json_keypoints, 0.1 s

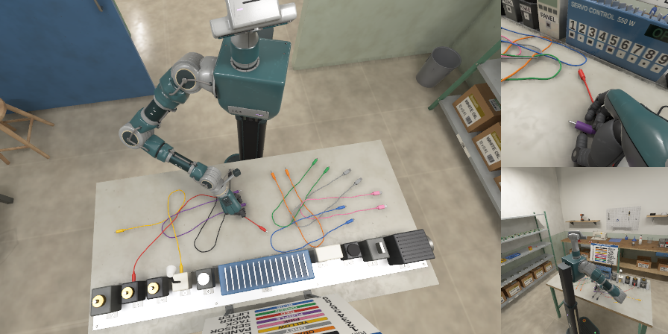R 314 29 -4, -20 36 -91, 87 50 0, 12, tips 18 28 106, 17 66 107, 7 43 74, -10 40 66, -21 39 59. Base. Camera 597 105 1142, -38 -6 -92, -18 98 1
{"arm": {"points": [337.9, -13.4, 105.3, 300.0, 21.3, -4.3, 327.7, 37.3, -4.1], "thumb": [17.7, 27.7, 105.7], "index": [17.4, 66.1, 107.3], "middle": [6.6, 43.2, 74.3], "ring": [-9.8, 40.1, 65.9], "little": [-21.4, 38.6, 59.1]}, "base": [0.0, 0.0, 0.000]}

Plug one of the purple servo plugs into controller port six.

{"arm": {"points": [337.2, -14.1, 102.7, 301.8, 21.9, -7.0, 324.4, 34.9, -6.9], "thumb": [17.8, 31.8, 106.6], "index": [17.8, 61.3, 107.4], "middle": [6.6, 43.2, 74.4], "ring": [-9.9, 40.8, 65.1], "little": [-21.1, 38.6, 59.2]}, "base": [0.1, 0.1, 0.000]}
